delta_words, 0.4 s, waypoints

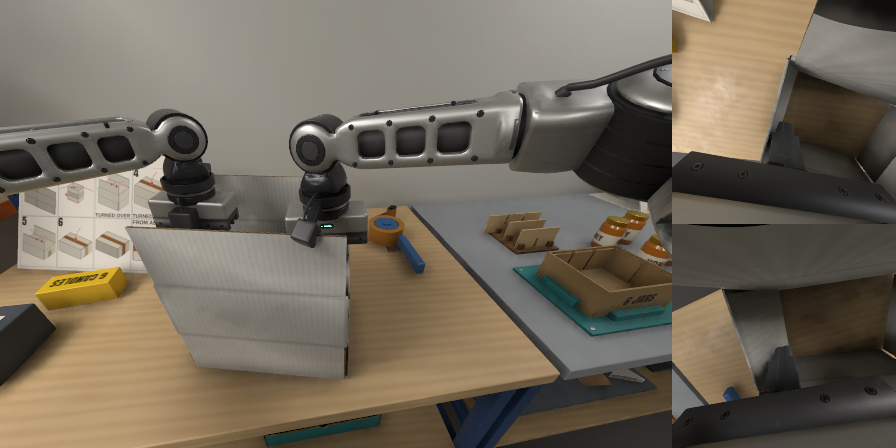R -7 272 304, 5 100 0, -100 5 -1, 0. L -225 269 343, -5 100 0, 100 5 0, 0. Base. Camera 426, 0 50 87, 100 0 0

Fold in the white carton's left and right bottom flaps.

R right 4 down 1 tipright 1 L left 6 down 5 tipleft 1 B500500500
